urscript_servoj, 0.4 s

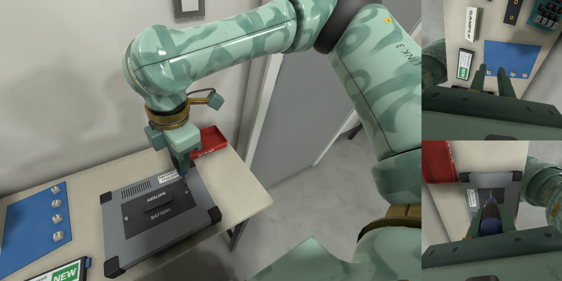R joints 119 28 -99 118 135 -99 17, 398 -76 200, 1 0 -100, -98 -20 -1, 29. L joints 108 72 -93 114 130 -112 -12, 443 359 170, 1 -1 -100, 100 0 1, 24. Torso joints 270. Base. Camera 165 -36 505, 61 -31 -73, -45 -89 0
servoj([2.0835, 0.4860, -1.7220, 2.0674, 2.3566, -1.7310, 0.3018]) # right
rq_move(187) # right
servoj([1.8853, 1.2605, -1.6312, 1.9845, 2.2761, -1.9581, -0.2066]) # left
rq_move(198) # left
set_torso([0.270])
set_base([0.000, 0.000, 0.0000])

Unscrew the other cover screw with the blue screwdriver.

servoj([1.9111, 0.4978, -1.5542, 2.0698, 2.3683, -1.9322, -0.4970]) # right
rq_move(254) # right
servoj([1.8858, 1.2591, -1.6313, 1.9828, 2.2773, -1.9592, -0.2064]) # left
set_base([0.000, 0.000, 0.0002])
